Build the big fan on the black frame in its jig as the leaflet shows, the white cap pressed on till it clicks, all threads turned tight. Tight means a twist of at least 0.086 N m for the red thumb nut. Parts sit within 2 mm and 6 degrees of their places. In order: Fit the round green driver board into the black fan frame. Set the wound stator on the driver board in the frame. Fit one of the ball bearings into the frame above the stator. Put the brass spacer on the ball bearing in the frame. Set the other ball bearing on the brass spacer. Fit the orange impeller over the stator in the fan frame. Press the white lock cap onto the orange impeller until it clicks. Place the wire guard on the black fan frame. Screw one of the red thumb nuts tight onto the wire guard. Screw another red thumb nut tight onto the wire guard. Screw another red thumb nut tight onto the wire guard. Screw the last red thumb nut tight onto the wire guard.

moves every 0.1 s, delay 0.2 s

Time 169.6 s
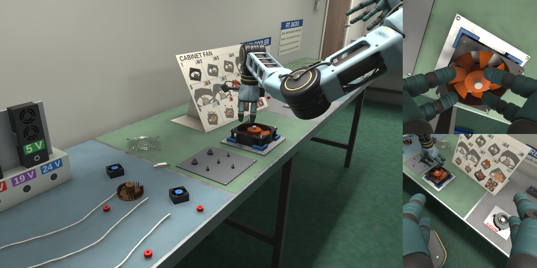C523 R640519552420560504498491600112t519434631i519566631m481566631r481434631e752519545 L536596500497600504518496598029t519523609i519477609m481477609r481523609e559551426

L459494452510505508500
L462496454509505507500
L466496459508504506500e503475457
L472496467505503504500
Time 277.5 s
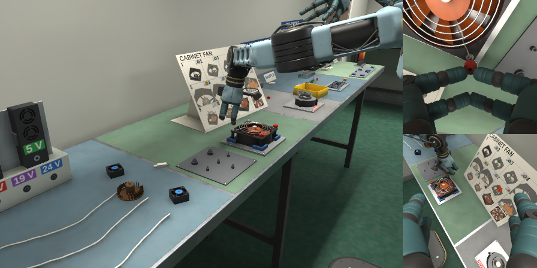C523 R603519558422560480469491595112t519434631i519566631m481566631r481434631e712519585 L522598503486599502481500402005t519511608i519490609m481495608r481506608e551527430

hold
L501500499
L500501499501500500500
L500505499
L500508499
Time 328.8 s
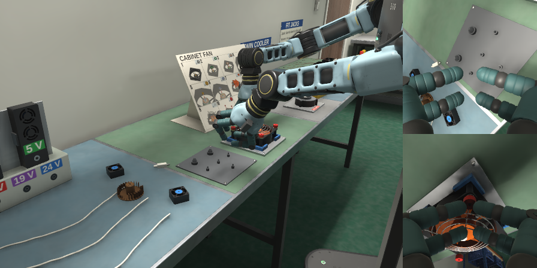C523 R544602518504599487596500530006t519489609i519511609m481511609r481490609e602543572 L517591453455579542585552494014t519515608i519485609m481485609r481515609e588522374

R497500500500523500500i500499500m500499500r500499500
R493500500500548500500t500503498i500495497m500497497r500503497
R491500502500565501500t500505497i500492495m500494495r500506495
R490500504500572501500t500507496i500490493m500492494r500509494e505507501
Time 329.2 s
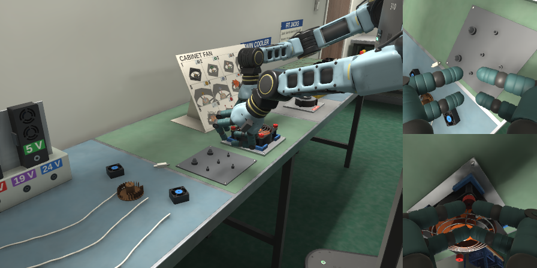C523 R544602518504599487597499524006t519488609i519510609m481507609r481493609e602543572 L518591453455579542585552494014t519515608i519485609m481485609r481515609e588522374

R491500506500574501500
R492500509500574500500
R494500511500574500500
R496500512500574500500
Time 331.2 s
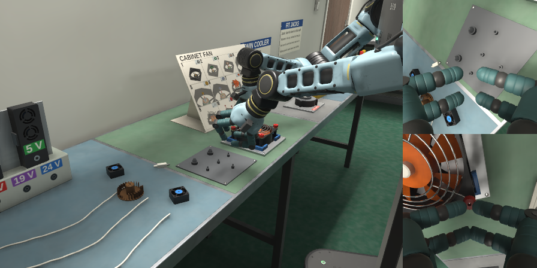C523 R546602526512599507446500584006t519489609i519511609m481506608r481495608e610562551 L517591453455579542585552494014t519515608i519485609m481485609r481515609e588521374

R499500489501574500500
R497500490501569500500e507505476
R497500493500549500500e505503484
hold
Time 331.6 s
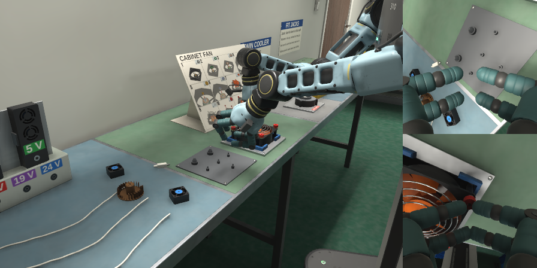C523 R547602521513599496532500595006t519489609i519511609m481506608r481495608e613565541 L518591453455579542585552494014t519515608i519485609m481485609r481515609e588522374

R500500499500508500500
hold
hold
Rt500505496i500492494m500495496r500505496
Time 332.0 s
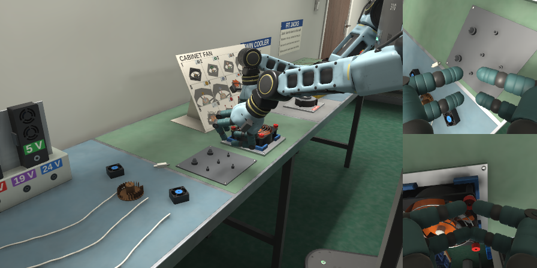C523 R546602520511599490569500573005t519489609i519511609m481506608r481495608e614566537 L518591453455579542585552494014t519515608i519485609m481485609r481515609e588522374

R501500500500498501500t500502499i500497498m500498499r500502499
R501500500500497501500t500499500i500501500m500501500r500499500
R502500501500493501500t500496500i500503500m500503500r500497500
R503500504500474500500t500494500i500505500m500505499r500495499
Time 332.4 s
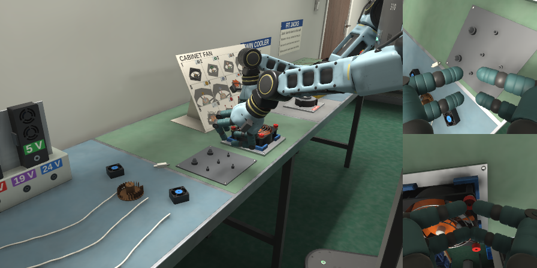C523 R546602520511599491569499572006t519489609i519511609m481506608r481494608e614566537 L518591453455579542585552494014t519515608i519485609m481485609r481515609e588522374

R505499507500451500500t500497500
R505499511499435500500m500505500r500495500
R504500512499429499500i500501500m500504501r500495501
R501500513499427499500
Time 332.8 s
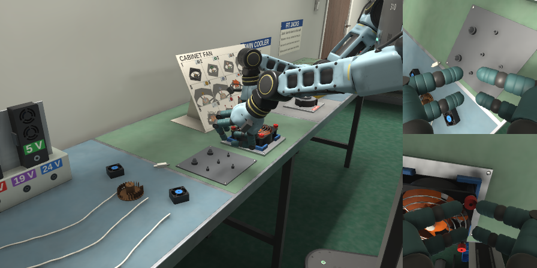C523 R547603521513599496538499593015t519484609i519515609m481511607r481490607e613565540 L517591453455579542585552494014t519515608i519485609m481485609r481515609e588522374

R499500512500427499500m500502501e490489527
R497499511500427500500r500499501
R495499510500427500500
R492499509499427499500
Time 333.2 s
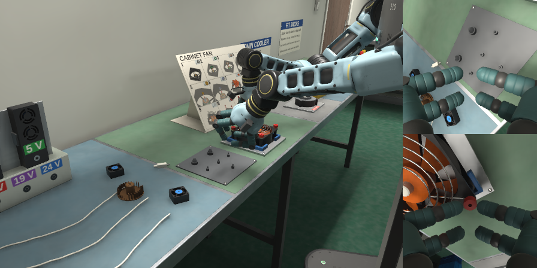C523 R547603525512599507453499588015t519485609i519516609m481514608r481486608e610563548 L517591453455579542585552494014t519515608i519485609m481485609r481515609e588522374

R491499507499427499500
R490500504499427499500
R490500501499427500500
R490499498500427500500
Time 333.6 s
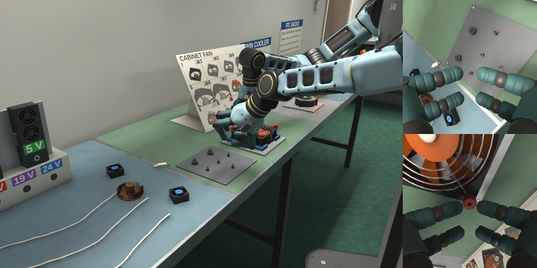C523 R543602528503599514402500520015t519485609i519516609m481514609r481485609e608559557 L517591453455579542585552494014t519515608i519485609m481485609r481515609e588522374

R491499496500427500500
R492499494500427500500
R494500493499427499500
R496500491500427499500
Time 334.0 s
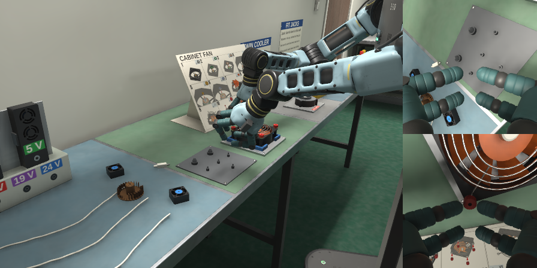C523 R539603527491599512422500437015t519485609i519516609m481514609r481485609e607555564 L518591453455579542585552494014t519515608i519485609m481485609r481515609e588522374

R498499490499426500500
R501499489499426500500
R503499490499427500500
R506499491500427500500
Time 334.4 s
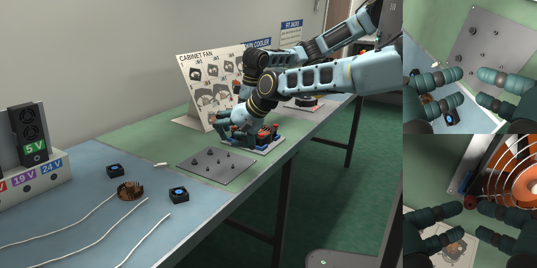C523 R538603523486599501499501400015t519485609i519516609m481515609r481485609e606551569 L517591453455579542585552494014t519515608i519485609m481485609r481515609e588522374

R507500492500427500500
R509499493500427500500
R511499495499427500500
R512499497499426500500
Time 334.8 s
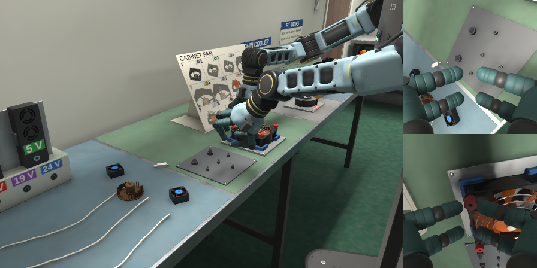C523 R539603519491599490577500436015t519485609i519516609m481515609r481485609e605548572 L518591453455579542585552494014t519515608i519485609m481485609r481515609e588522374

R512500499499430499500
R509499500500451500500
R505499501500475500500
hold
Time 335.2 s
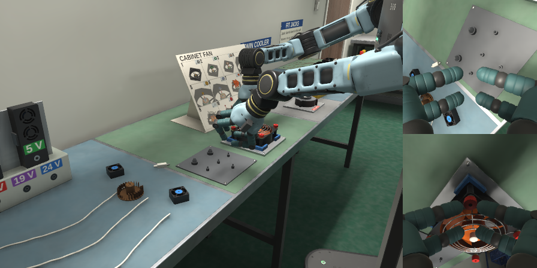C523 R543603518502599487599500515015t519485609i519516609m481515609r481485609e603544572 L518591453455579542585552494014t519515608i519485609m481485609r481515609e588522374

R502500501500498500500
hold
hold
Rt500505500i500495499m500495500r500505500
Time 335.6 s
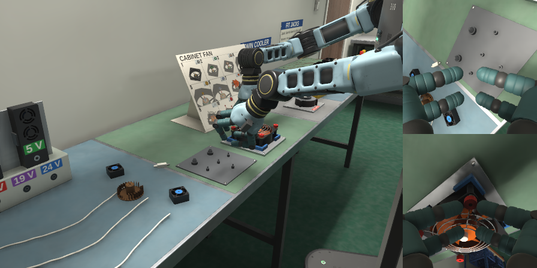C523 R544603518504599487596500528015t519485609i519516609m481515609r481485609e602543572 L518591453455579542585552494014t519515608i519485609m481485609r481515609e588522374

R501499501500499500500
R501499501500498500500t500505500i500495500r500505500
R501499501500498500500t500499500i500500501m500495500r500505500
R502500501500498500500t500499500i500501500m500495500r500505500
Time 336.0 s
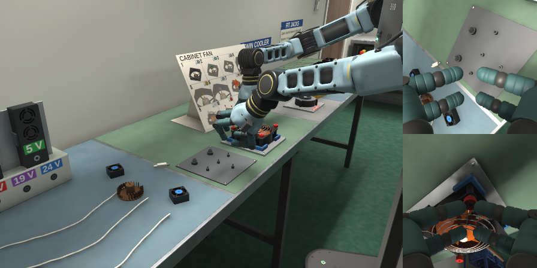C523 R544603518504599487596500529007t519489609i519512609m481511609r481489609e602543572 L517591453455579542585552494014t519515608i519485609m481485609r481515609e588522374

R501500500500502500500r500505500e499497500
R497500500500523500500t500502499i500498499m500499499r500501499
R493500500500548500500t500504498i500494497m500496497r500504496
R491500502500565501500t500506496i500490494m500493494r500507493
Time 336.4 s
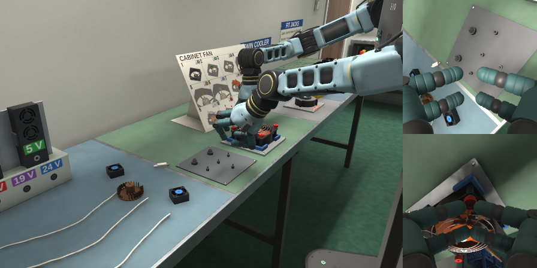C523 R544603518504599487596500528008t519488609i519512609m481507609r481493610e602543572 L517591453455579542585552494014t519515608i519485609m481485609r481515609e588522374

R491500504500572501500t500506496i500490494m500492494r500508494
R491500506500574501500i500490493
R492500508500574500500
R494500510500574501500
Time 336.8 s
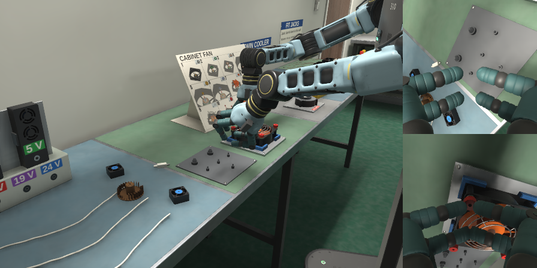C523 R540603519494599488590500456006t519489609i519511609m481506608r481495608e604545572 L518591453455579542585552494014t519515608i519485609m481485609r481515609e588521374

R496500511500574501500
R499500512500575501500
R501500512500575501500
R504500512500574501500
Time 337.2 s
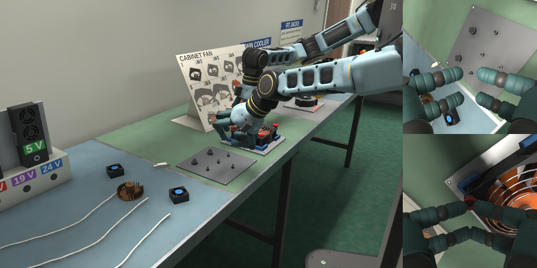C523 R538603522487599498522500402006t519489609i519511609m481506608r481495608e606549571 L518591453455579542585552494014t519515608i519485609m481485609r481515609e588521374

R506499511500574501500
R509499510500574500500e501509485
R511499508500574500500e500509484
R512500506500574500500
